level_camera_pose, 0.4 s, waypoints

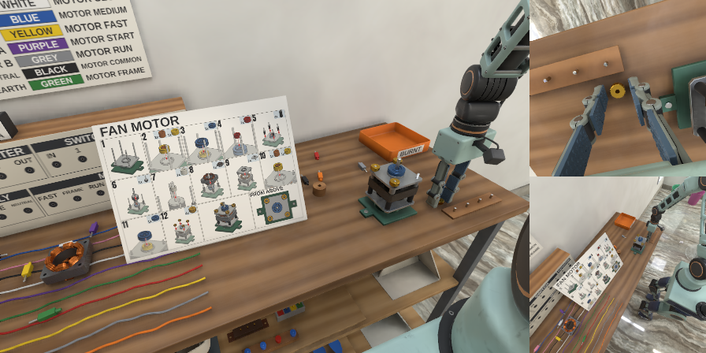R 412 464 521, 1 100 0, -94 1 -35, 34. Base. Camera 489, -3 59 81, 100 6 0
R603616380501600500406501465034 B500500500

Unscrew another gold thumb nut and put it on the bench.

R602604380500600500400500504031
